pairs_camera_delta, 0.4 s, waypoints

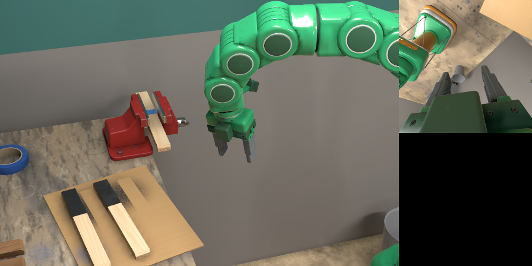R 85 42 1428, 18 71 68, -87 -20 44, 60. Camera 2012, 2 -82 -58

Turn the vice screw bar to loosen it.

position x=+2 y=+6 z=+86 rotation rx=-11.4 ry=+45.3 rz=+23.5
